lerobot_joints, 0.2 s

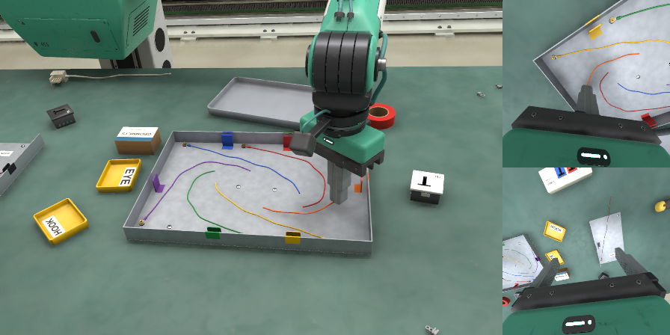R joints 109 1 -88 74 -72 97 -105, 567 114 219, 0 0 -100, 0 -100 0, 110. L joints -23 101 12 90 99 -78 -32, 488 652 28, 1 1 -100, -56 -83 -1, 0. Torso joints 536. Camera 1012 694 490, -75 -25 -61, -25 96 -8
{"right_j1.pos": 109.0, "right_j2.pos": 1.0, "right_j3.pos": -88.1, "right_j4.pos": 74.3, "right_j5.pos": -72.2, "right_j6.pos": 97.1, "right_j7.pos": -105.3, "right_grip.pos": 100, "left_j1.pos": -23.4, "left_j2.pos": 100.6, "left_j3.pos": 12.3, "left_j4.pos": 90.2, "left_j5.pos": 99.1, "left_j6.pos": -78.0, "left_j7.pos": -31.6, "left_grip.pos": 0, "t1.pos": 536.3}

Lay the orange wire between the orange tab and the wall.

{"right_j1.pos": 109.0, "right_j2.pos": 1.1, "right_j3.pos": -88.1, "right_j4.pos": 74.4, "right_j5.pos": -72.2, "right_j6.pos": 97.1, "right_j7.pos": -105.2, "right_grip.pos": 100, "left_j1.pos": -18.4, "left_j2.pos": 98.9, "left_j3.pos": 11.7, "left_j4.pos": 89.1, "left_j5.pos": 98.0, "left_j6.pos": -82.6, "left_j7.pos": -37.3, "left_grip.pos": 0, "t1.pos": 536.4}
